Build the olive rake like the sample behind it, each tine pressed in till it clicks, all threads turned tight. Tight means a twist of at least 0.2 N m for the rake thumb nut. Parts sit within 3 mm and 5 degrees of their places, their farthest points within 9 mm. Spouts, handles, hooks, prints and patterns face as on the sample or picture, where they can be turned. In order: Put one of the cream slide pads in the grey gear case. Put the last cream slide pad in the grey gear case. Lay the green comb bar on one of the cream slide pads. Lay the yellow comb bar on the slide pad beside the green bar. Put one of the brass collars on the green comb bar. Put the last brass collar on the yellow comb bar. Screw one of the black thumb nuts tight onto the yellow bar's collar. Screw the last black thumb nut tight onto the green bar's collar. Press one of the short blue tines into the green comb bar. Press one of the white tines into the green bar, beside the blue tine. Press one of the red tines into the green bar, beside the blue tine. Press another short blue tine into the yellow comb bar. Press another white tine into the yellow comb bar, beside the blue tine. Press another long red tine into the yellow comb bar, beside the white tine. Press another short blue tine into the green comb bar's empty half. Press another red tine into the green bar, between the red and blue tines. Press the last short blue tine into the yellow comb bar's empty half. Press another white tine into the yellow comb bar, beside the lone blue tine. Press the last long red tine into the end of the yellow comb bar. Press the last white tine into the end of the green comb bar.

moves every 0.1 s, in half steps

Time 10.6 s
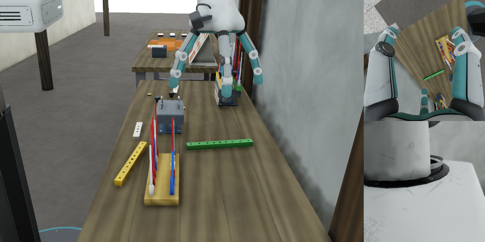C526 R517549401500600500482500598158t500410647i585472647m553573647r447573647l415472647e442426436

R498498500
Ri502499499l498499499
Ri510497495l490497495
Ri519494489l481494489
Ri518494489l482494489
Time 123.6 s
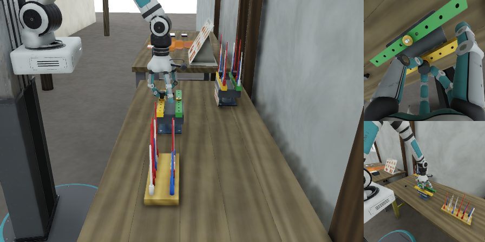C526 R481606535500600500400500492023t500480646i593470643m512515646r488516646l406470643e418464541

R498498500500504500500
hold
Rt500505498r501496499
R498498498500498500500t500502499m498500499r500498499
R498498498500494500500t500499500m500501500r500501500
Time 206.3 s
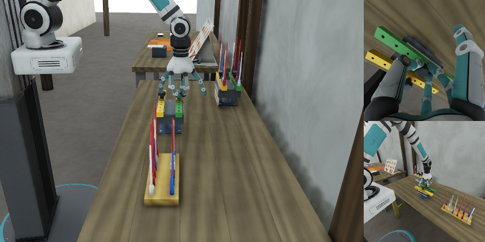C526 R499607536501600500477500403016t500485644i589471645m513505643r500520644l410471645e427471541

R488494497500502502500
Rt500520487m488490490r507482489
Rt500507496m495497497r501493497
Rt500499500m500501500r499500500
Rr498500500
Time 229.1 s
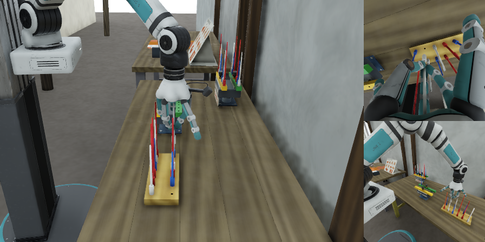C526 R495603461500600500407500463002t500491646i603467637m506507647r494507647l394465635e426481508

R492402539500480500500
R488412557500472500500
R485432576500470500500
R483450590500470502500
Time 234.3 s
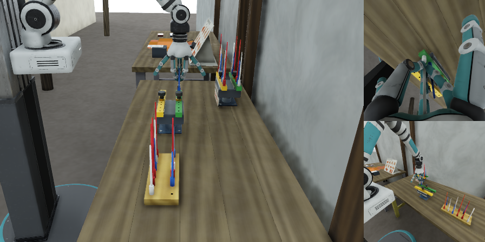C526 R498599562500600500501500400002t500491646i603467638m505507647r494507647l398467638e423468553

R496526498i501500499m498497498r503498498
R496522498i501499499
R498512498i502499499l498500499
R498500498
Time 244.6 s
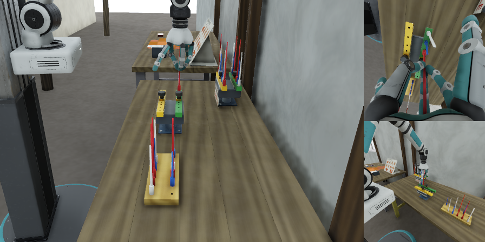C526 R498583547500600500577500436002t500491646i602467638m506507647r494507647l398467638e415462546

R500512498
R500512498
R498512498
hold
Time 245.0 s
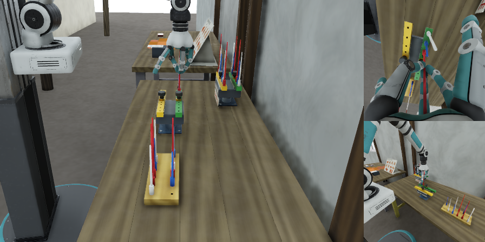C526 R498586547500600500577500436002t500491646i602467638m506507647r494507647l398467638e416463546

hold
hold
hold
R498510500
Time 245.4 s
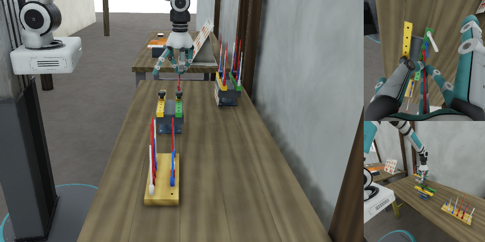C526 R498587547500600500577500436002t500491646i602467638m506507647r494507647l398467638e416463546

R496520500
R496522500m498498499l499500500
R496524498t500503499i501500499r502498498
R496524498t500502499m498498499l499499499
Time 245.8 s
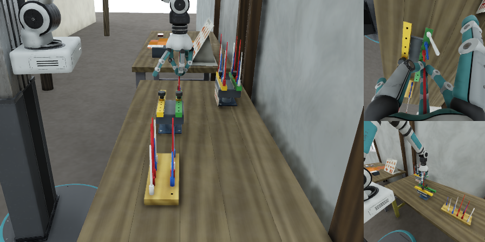C526 R498588547501600500577499436002t500491647i602467638m505507647r494507647l397467637e417464546

Ri502499499l499499499
R496512498i502499499r502499499
R496500498
R496488498i503499497l499500499
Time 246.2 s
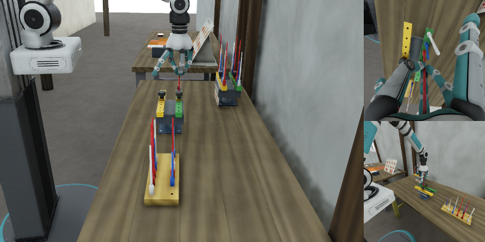C526 R498588547500600500577500436003t500491647i604466637m506507647r494508647l396466637e417463546

R498480498l499500499
R498480498m497497498
hold
hold
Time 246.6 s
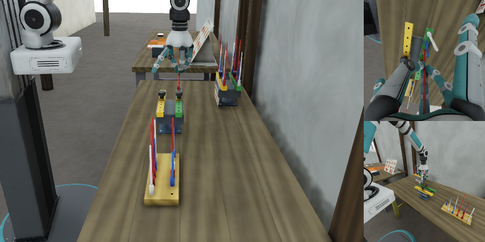C526 R498585547500600500577500436003t500491647i604466637m505508647r494508647l395466636e415462546

hold
Rt500501499i503499498m499498499r500499499
R498492500t500501500i501500500m501500500r499500500
R498476500t500499500
R498456498m500501500r500501500
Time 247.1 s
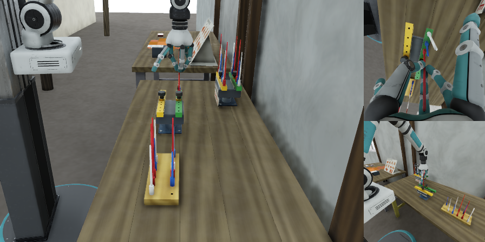C526 R498583547500600500577500436004t500491647i604466637m506508648r493508647l395466636e414462546

R498430498t500498500m500501500r500501500
R498410498t500498500m501502500r499502500
R497404494t500495500i503499497m503504499r497504500l498499498
R499412486t500494500i506498495m504505499r497505500l495498496
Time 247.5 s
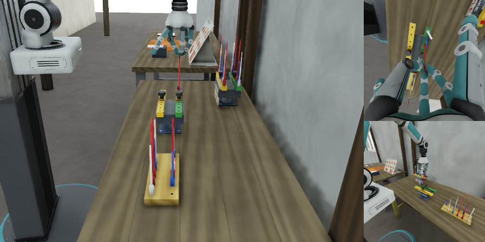C526 R498566547500600500577500436009t500488647i603467638m507510647r492510647l395466635e406458546

R497442470500502500500i504498496m503504499l494498495
R497478452500504500500r499502500l495499496
R497516432500508500500i504499497l496499497
R496542418500510500500
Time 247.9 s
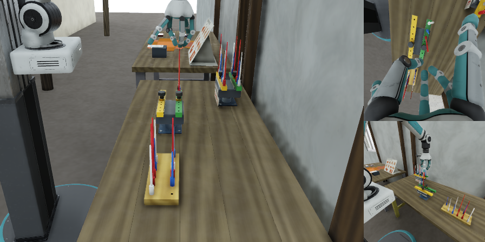C526 R497559539500600500576500435018t500483647i604466637m510514646r490514647l389464631e404457543

R493554410500512500500
R493556408500512500500i504499496
R493558408498512500500i504498496
R495558410498512500500
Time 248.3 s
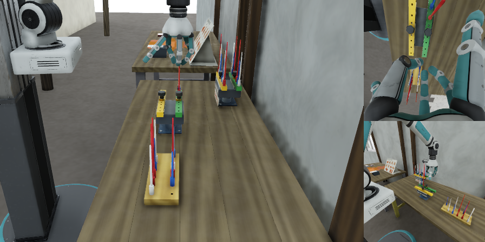C526 R497571520500600501570501428018t500483647i608465634m510514646r490514647l387463629e410460537

R495556410500512500500
R495556410500512498500
R493558410498512498500i504499496
R493558410498512500500
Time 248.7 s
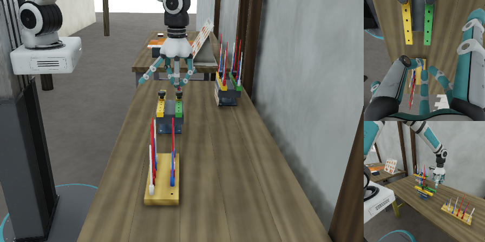C526 R496585497500600500562500421018t500483647i609464633m510514646r490514647l387463629e417466528

R495556410498512500500
R493558412500512500500i502499498
R494558414500512498500
R494558422498512498500
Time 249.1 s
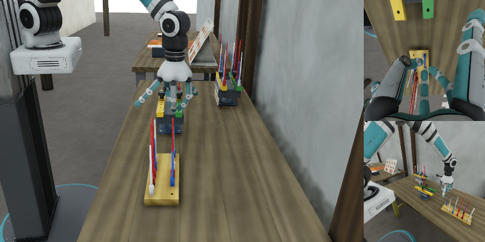C526 R495597480500600501555501417018t500483647i609464633m510514646r490514647l387463629e424474516

R495560446i504499496
R497566474498502500500
R499578492
R498588500
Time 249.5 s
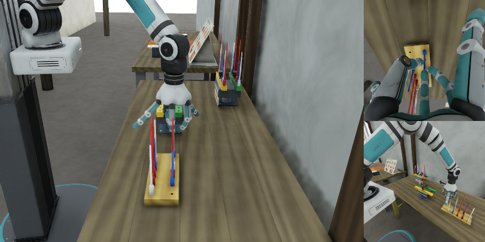C526 R495612470500600500551500414018t500483647i609464633m510514646r490514647l387463629e430484509

R498574502
R498550500
R498524500
hold
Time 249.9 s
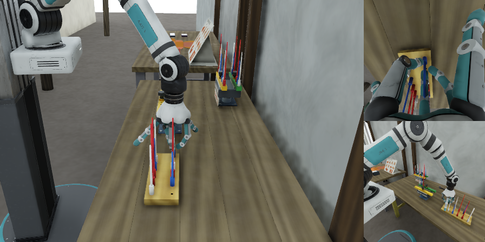C526 R495627470500600500551500414018t500483647i609465633m510514646r490514647l387463629e434491507

hold
hold
hold
R498498504
hold
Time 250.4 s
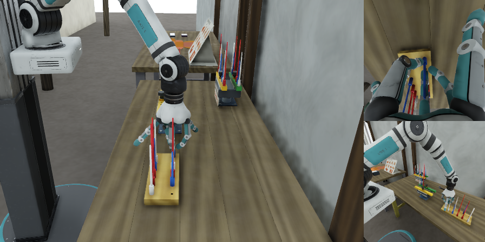C526 R495627470500600500551500414018t500483647i609465633m510514647r490514647l387463629e434491507

hold
R498496502
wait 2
R498504500t500504500i504499496m498497500r502497500
R498508500t500505500m497496500r503495500
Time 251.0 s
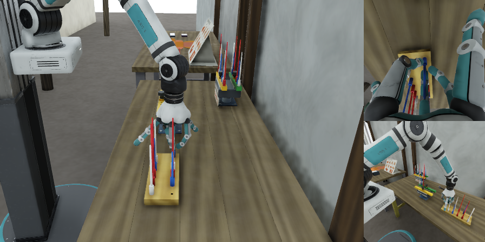C526 R495627470500600500551500414017t500484647i609465633m510514647r491513647l387463629e434491507

R498506500t500506500m497496500
Rt500506500m497496500r504495500
Rt500506500m497496500r504495500
Rt500506500m496496500r505494502
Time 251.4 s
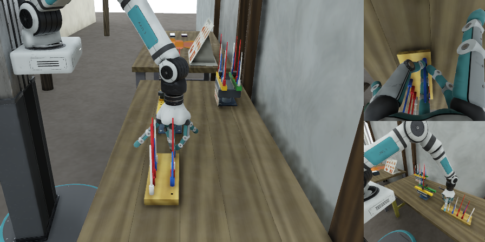C526 R495628470500600500551500414005t500491647i609465633m507509647r494508648l387463629e434492507

Rt500501499m495495501r503496501
Rt500504497m498497498r504495495
Rt500505496i501499499m498497496r505494493l503501502
R498496500t500506497i499500500r504496494l504501504
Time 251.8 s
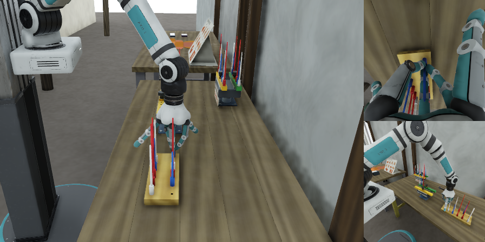C526 R495628470500600500551500414002t500491647i609465633m506507648r495507649l388464630e434492507

R498488500i499500501r504496496l504501504
R498474500l506502505
R496458502i501500499l503501502
R495432509500492500500
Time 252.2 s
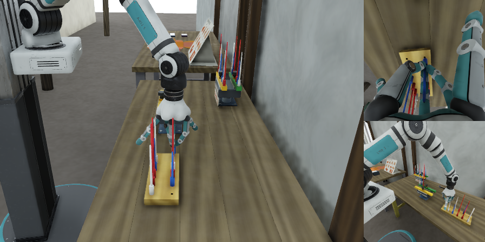C526 R494623470500600500551500414002t500492647i607465635m507508647r495508648l396466637e433488508

R490416519500482500500
R482414540500478500500i498501502r503494496l496499497
R471422557500476500500
R465434570500476500500
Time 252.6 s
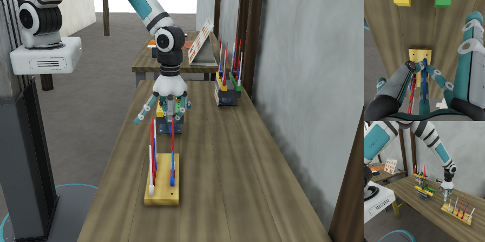C526 R492607476500600499562499422002t500492647i606466635m507508647r494508648l397466637e424475516

R462446580502476500500i501500499
R460458584502474502500
R458466588500474502500
R457472591500476500500
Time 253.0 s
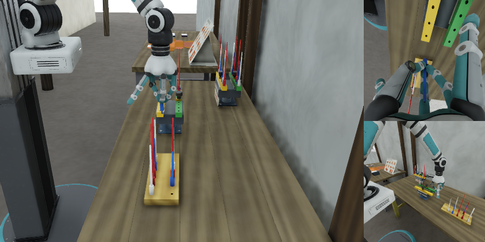C526 R483597494500600500576500435002t500492647i604466637m507508647r494508648l394466635e414464527

R457474591502476500500
R459476590502476502500
R465478592500476502500
R469478595500476500500
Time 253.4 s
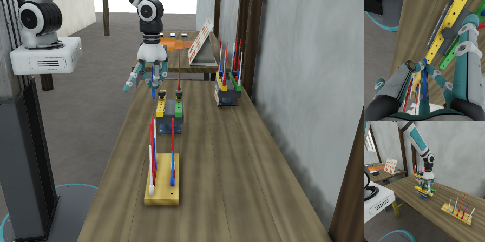C526 R474591517500600499588500453002t500492647i604467637m507508647r494508648l394466635e403457537

R477478597502476500500
R493478591502476502500
R512482583502478502500
R533492571502480500500
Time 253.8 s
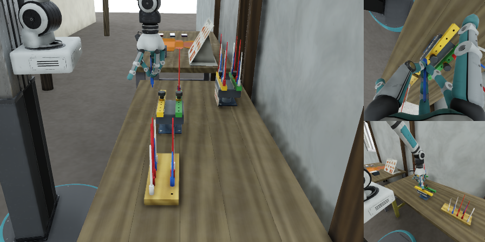C526 R472586537500600499595500469002t500492647i604467637m507508647r494508648l394466635e398455543

R544506558502480500500
R540530540502482500500
R524548524502484500500
R509550509
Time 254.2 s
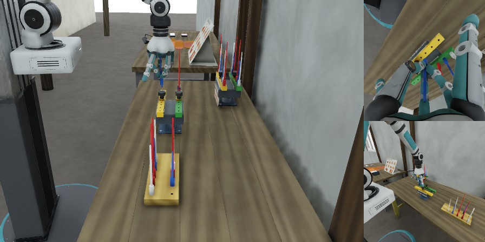C526 R480592547499600500598500483002t500492647i604467637m507508647r494508648l394466635e408458546

R500540500
R498522498m497498499
R498506498
hold
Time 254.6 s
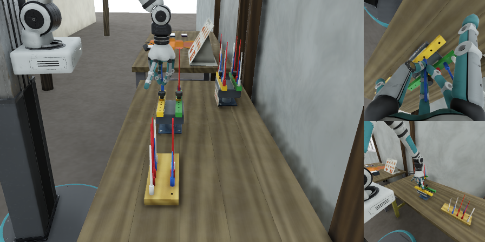C526 R481598547500600500599500483002t500492647i604467637m507508647r494508648l394466635e412460546

hold
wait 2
R500500496
hold
hold
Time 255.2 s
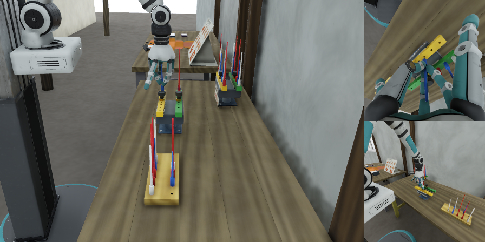C526 R481598547500600500599500483002t500492647i604467637m506508647r494508648l394466635e412461546

hold
R496500498
R496502498
R496504500
R498504500
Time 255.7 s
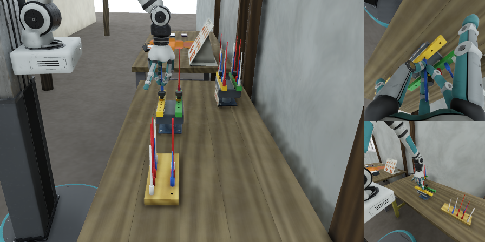C526 R480599547500600500599500483002t500492647i604467637m506508647r494508648l394466635e412461546

R498506498
R498508498
R498510498
R498510498
